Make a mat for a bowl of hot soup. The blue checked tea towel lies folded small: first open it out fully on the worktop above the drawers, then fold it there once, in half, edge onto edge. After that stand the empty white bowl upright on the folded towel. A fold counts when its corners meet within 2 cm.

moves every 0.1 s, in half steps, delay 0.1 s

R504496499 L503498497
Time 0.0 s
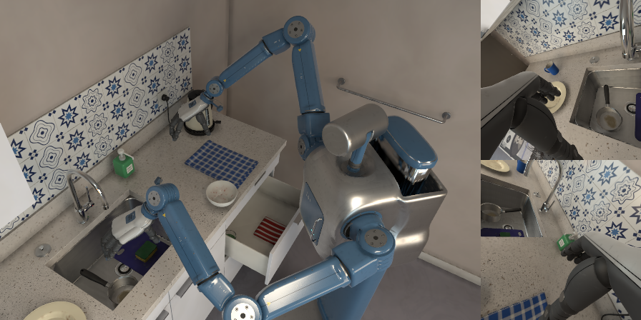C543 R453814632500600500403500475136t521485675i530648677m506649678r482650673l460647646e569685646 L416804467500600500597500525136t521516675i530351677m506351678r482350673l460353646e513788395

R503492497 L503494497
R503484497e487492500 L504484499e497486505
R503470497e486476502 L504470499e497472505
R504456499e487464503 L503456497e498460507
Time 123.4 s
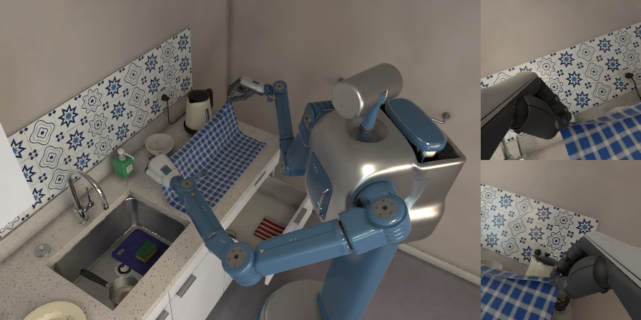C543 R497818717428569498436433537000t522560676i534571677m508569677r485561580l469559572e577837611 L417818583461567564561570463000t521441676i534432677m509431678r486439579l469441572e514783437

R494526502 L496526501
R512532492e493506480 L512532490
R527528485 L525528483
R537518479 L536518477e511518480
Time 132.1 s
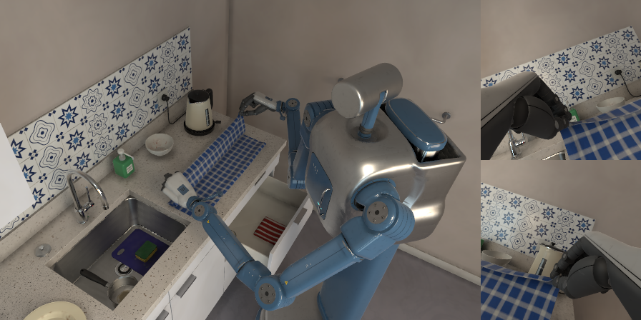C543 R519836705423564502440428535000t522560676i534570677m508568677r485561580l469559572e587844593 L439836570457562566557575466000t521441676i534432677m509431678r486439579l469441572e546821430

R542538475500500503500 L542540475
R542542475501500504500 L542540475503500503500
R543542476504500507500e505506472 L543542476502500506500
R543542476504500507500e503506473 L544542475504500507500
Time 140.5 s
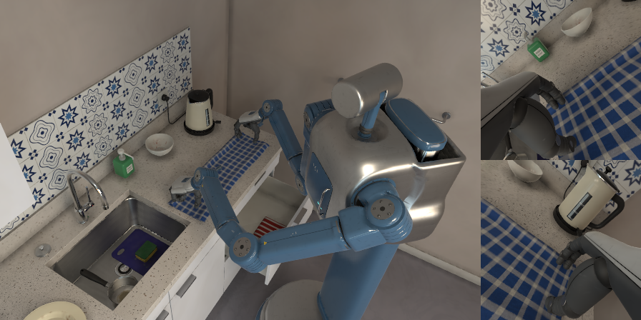C543 R524866691501600499414501551076t521517676i534615678m509615678r486557594l470555585e597844589 L452865571500600500586500449076t521482676i534385678m509384678r486443594l470445585e520793451

hold
hold
hold
hold
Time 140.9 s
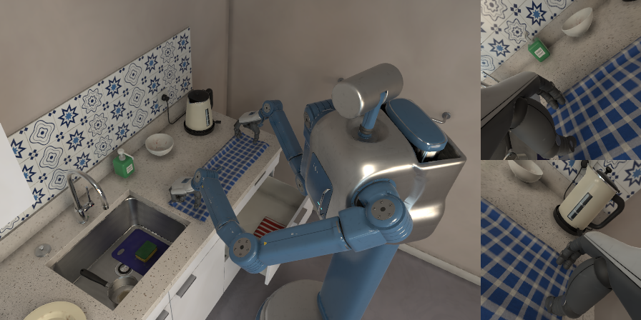C543 R524866691500600500414500551076t521517676i534615678m509615678r486557594l470555585e597844589 L452865571500600500586500449076t521482676i534385678m509384678r486443594l470445585e521793451

R501496502 L503496500
hold
hold
hold
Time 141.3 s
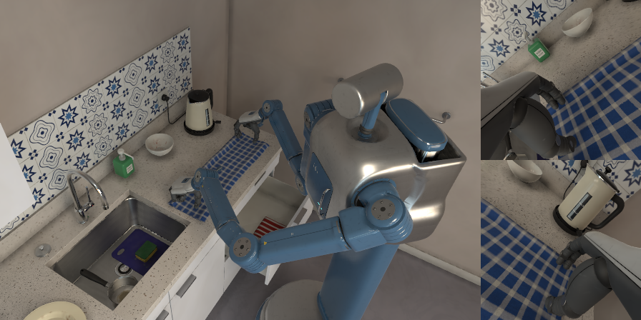C543 R524866692500600500414500551076t521517676i534615678m509615678r486557594l470555585e597844589 L452865572500600500586500449076t521482676i534385678m509384678r486443594l470445585e521793452

R503500497501500502500 L506502498501500502500
R503508495504500505500 L509510495504500505500
R503510495505498506500 L508514493505500506500
R505506496 L505510493
R504504499
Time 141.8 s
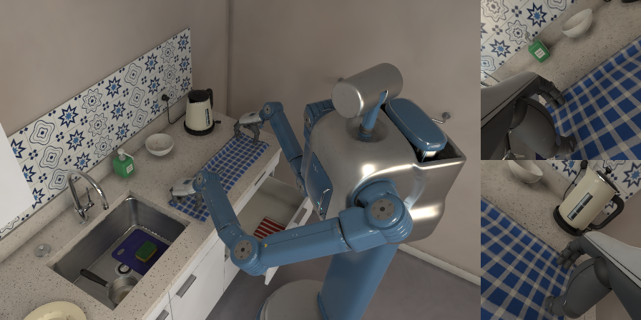C543 R524867691497600502414497550076t521517676i534615678m509615678r486557594l470555585e599845586 L453867571497600503586504449076t521482676i534385678m509384678r486443594l470445585e522795450

R502504499 Lt500501500
R500504500
hold
Rt501501500 Lt501502501
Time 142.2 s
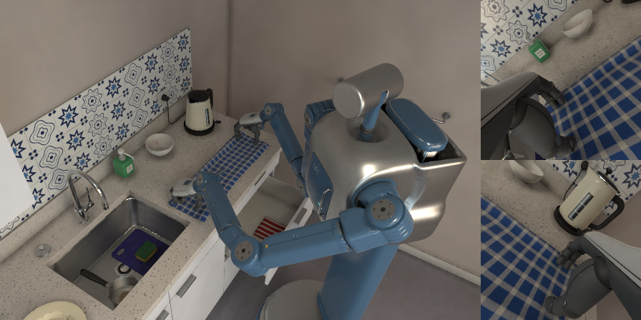C543 R524868691498600502414497551077t521517676i534615678m509615678r486557594l470555585e598845586 L453867571498600502586503449076t521482676i534385678m509384678r486443594l470445585e522795450

L503502497
R507502496 L506502495
R515502490 L515504490
R524502485 L524504485t500503500
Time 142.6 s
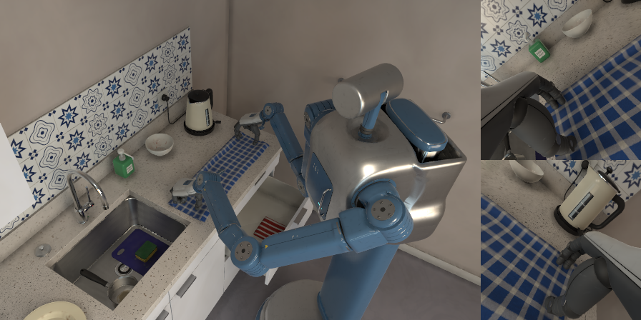C543 R525868691498600502414497551075t521519676i534615678m509615678r486557594l470555585e599845586 L453867571498600502586503449076t522481677i534385678m509384678r486443594l470445585e522796449

R531502481 L531504481
R528502484t500498501 L528504484
L516504488t500503500
Rt500497501
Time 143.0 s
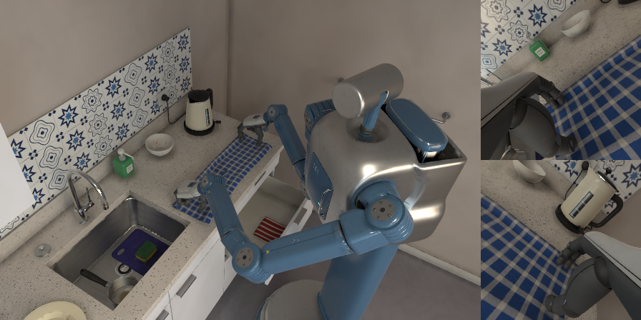C543 R529868688498600502414497551074t521520677i534615678m509615678r486557594l470555585e603845583 L458867568497600503586504449077t521482677i534385678m509384678r486443594l470445585e523798445

Rt500496500 Lt500503500
Rt500496500
R510502494 L509502495
R524502488 L521502487
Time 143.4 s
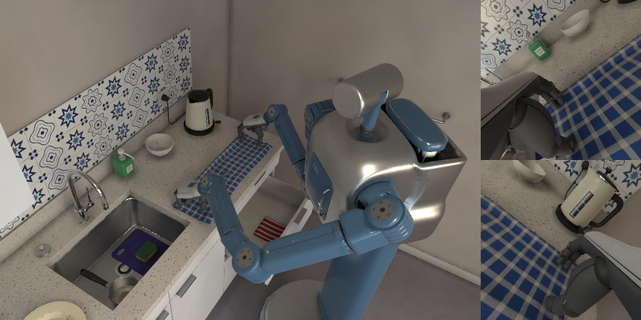C543 R530868688498600502414497551076t522518677i534615678m509615678r486557594l470555585e603845583 L459867568498600502586503449078t521483677i534385678m509384678r486443594l470445585e523798445

R535502480t500497500 L534502478
R543502473 L543502473
R548502469 L546504471t500501500
R549504471t500497500 L549506471
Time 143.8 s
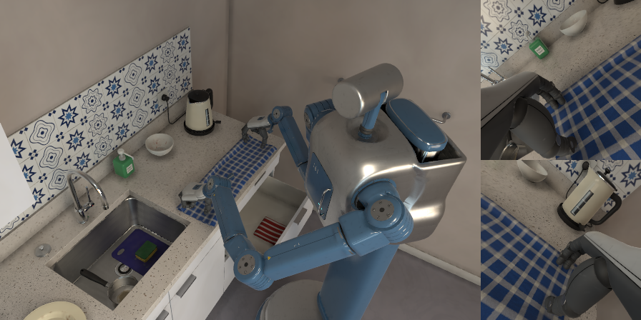C543 R537868683498600502414497551076t522517677i534615678m509615678r486557594l470555585e609845577 L466867563497600503586504449078t521483677i534385678m509384678r486443594l470445585e526801438

R547504472 L547506472
R544504475 L546506474
R543504476 L542506475
R539506477 L537506476
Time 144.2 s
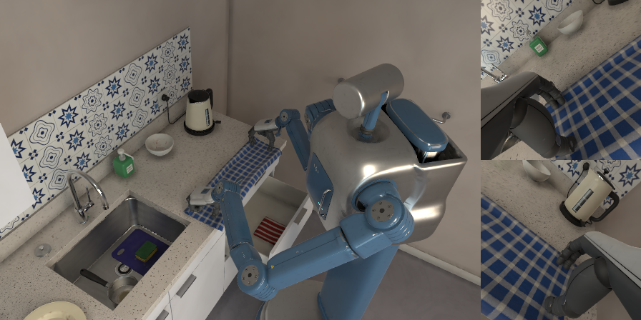C543 R546868678498600502414497551077t521517677i534615678m509615678r486557594l470555585e615844570 L475867558497600503586504449076t521482676i534385678m509384678r486443594l470445585e529804431

R535504480 L533506480
R528504484t499498500 L528506484
R519504489 L519506489t500503500
hold
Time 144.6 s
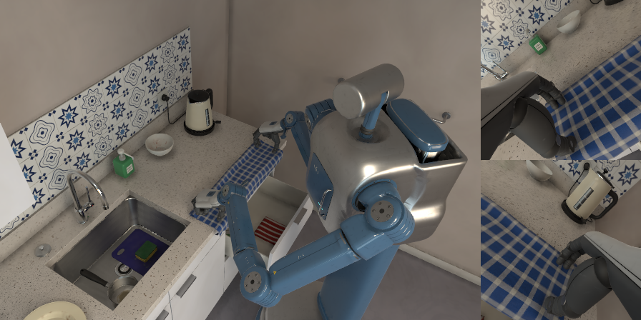C543 R551868675498600502414497551077t521517676i534615678m509615678r486557594l470555585e619843567 L480867555497600503586504449076t521482676i534385678m509384678r486443594l470445585e531806427

L505504496
hold
Rt500499500 Lt500503501
hold
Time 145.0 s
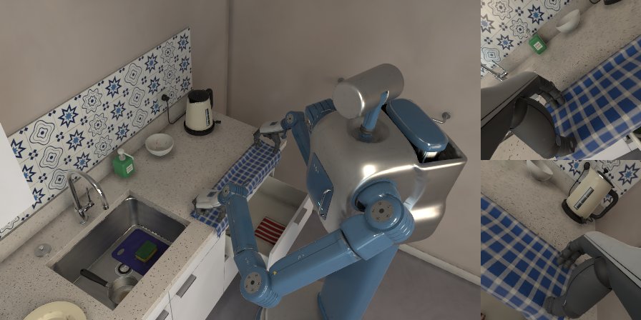C543 R551868675498600502414497551077t521517676i534615678m509615678r486557594l470555585e619843567 L480867555498600502586503449078t521484677i534385678m509384678r486443594l470445585e531806427

hold
Rt501499500
Lt501497500i500502500m500502500l500500499
Lt501487499i500507500m500507499r500499497l500499497
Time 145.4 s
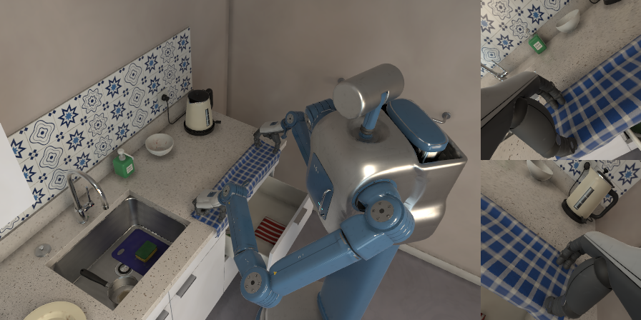C543 R551868675498600502414497551077t521517676i534615678m509615678r486557594l470555585e619843567 L480867555498600502586503449079t521485677i534385678m509385678r486443594l470445585e531806427

Rt501499501 Lt502477497i499511499m500511497r500500496l501500496
Lt502475497i499511499m500511498r500500496l501499496
Rt501499501 Lt500506500i500493500m500494501r500500503l500500502
Lt499517501m500490502r500500503l500500503
